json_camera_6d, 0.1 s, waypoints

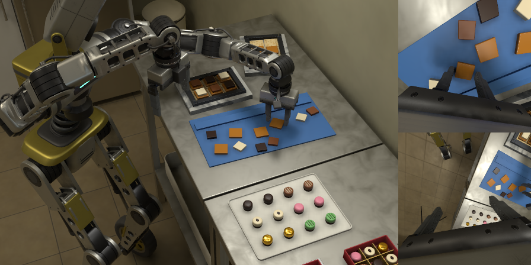R -72 -89 1569, 4 72 69, 59 -58 57, 110. L 250 -42 1915, 4 72 69, -91 -25 31, 49. Base. Camera 1329, -4 -72 -69
{"right": {"position": [-0.072, -0.089, 1.569], "rotation": [-0.806, -0.382, 0.452, 0.590, -0.576, 0.566], "gripper": 0.110}, "left": {"position": [0.250, -0.042, 1.915], "rotation": [-0.403, 0.641, -0.653, -0.915, -0.254, 0.315], "gripper": 0.049}, "base": [0.000, 0.000, 0.000]}

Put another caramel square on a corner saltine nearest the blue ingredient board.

{"right": {"position": [-0.072, -0.090, 1.569], "rotation": [-0.806, -0.382, 0.452, 0.590, -0.575, 0.566], "gripper": 0.110}, "left": {"position": [0.250, -0.039, 1.918], "rotation": [-0.404, 0.641, -0.653, -0.914, -0.254, 0.316], "gripper": 0.049}, "base": [0.000, 0.000, 0.000]}
